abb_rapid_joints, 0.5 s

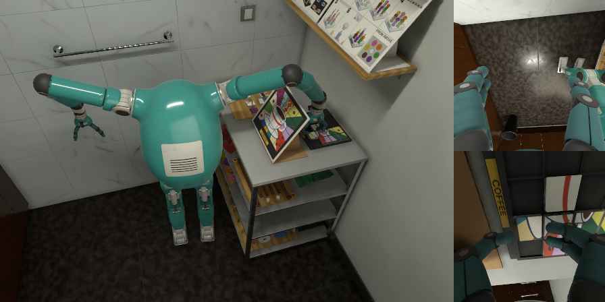R joints 68 145 -123 100 -54 41 -152, -11 -693 896, -2 -6 -100, 13 -99 6, 47, tips 0 -32 129, 12 31 131, -12 32 131. L joints 40 117 -78 121 -88 36 -74, 223 520 812, 0 0 -100, 0 -100 0, 126, tips 0 75 145, 12 -74 147, -12 -74 147. Torso joints 468. Base. Camera -1231 -33 2109, 68 -11 -72, -15 -99 1
T_ROB_R: MoveAbsJ [68.1,145.0,-123.1,100.0,-54.1,40.9,-152.5], vmax, fine, tool0;
T_ROB_R: g_MoveTo 46.9;
T_ROB_R: Set_thumb [0.0,-32.3,129.3];
T_ROB_R: Set_index [11.5,31.5,130.9];
T_ROB_R: Set_middle [-11.5,31.8,130.5];
T_ROB_L: MoveAbsJ [39.8,117.3,-77.9,120.9,-87.6,36.2,-73.5], vmax, fine, tool0;
T_ROB_L: g_MoveTo 126.1;
T_ROB_L: Set_thumb [0.0,75.1,145.5];
T_ROB_L: Set_index [11.5,-74.1,146.5];
T_ROB_L: Set_middle [-11.5,-74.1,146.5];
Set_torso [467.7];
Set_base [0.0,0.0,0.0];

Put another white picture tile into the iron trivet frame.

T_ROB_R: MoveAbsJ [66.5,133.5,-111.2,89.8,-51.7,49.4,-146.0], vmax, fine, tool0;
T_ROB_R: g_MoveTo 47.0;
T_ROB_R: Set_thumb [0.0,-32.7,129.7];
T_ROB_R: Set_index [11.5,31.4,130.9];
T_ROB_R: Set_middle [-11.5,32.0,130.4];
T_ROB_L: MoveAbsJ [39.8,117.2,-77.9,120.8,-87.6,36.2,-73.6], vmax, fine, tool0;
Set_base [-0.1,0.0,0.0];
